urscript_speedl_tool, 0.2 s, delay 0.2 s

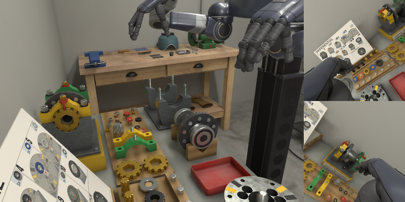R -8 105 820, 0 100 0, -96 0 -29, 96, tips 15 -12 123, 21 106 124, 4 106 125, -13 107 122, -28 104 102. L 227 123 481, 0 100 0, 96 0 29, 96, tips 15 12 123, 21 -106 124, 4 -103 126, -12 -105 122, -28 -104 102. Base. Camera 505, -2 39 92, 100 5 0

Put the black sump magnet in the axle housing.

speedl(in_tool([0.000, 0.000, 0.000, 0.00, 0.00, 0.00]), a=5) # right
rq_move(0) # right
set_thumb([0.000, 0.000, 0.000]) # right
set_index([0.000, 0.000, 0.000]) # right
set_middle([0.000, 0.000, 0.000]) # right
set_ring([0.000, 0.000, 0.000]) # right
set_little([0.000, 0.000, 0.000]) # right
speedl(in_tool([0.000, 0.000, 0.000, 0.00, 0.00, 0.00]), a=5) # left
rq_move(65) # left
set_thumb([0.000, 0.000, 0.000]) # left
set_index([0.000, 0.000, 0.000]) # left
set_middle([0.003, 0.007, -0.056]) # left
set_ring([0.006, 0.020, -0.140]) # left
set_little([0.007, 0.079, -0.195]) # left
set_base([0.000, 0.000, 0.00])
